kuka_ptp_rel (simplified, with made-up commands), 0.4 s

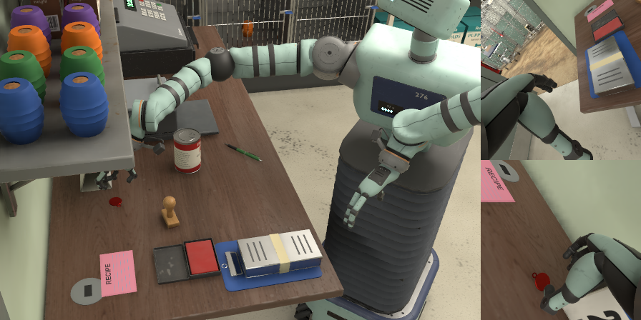R joints 61 77 -45 65 82 -62 52, 647 -558 64, 0 0 -100, 89 -46 0, 33, tips 13 7 94, 13 70 94, 5 36 63. L joints 145 48 -121 124 -127 54 -92, 498 36 165, 0 0 -100, -97 25 0, 81, tips 13 20 98, 17 -99 98, 4 -100 99. Torso joints 130. Camera 1409 243 961, -69 -40 -60, -52 85 4

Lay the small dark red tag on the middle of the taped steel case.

R: PTP_REL {A1 -1.05, A2 -2.20, A3 -0.19, A4 -4.18, A5 -1.72, A6 3.03, A7 -0.97}
R: GRIP(21.5)
R: SET_thumb({thumb_x 0.4, thumb_y 8.6, thumb_z -1.3})
R: SET_index({index_x 1.4, index_y -10.6, index_z -3.8})
R: SET_middle({middle_x -0.1, middle_y 0.0, middle_z -3.3})
L: PTP_REL {A1 0.02, A2 0.02, A3 0.00, A4 0.05, A5 -0.03, A6 0.02, A7 0.03}
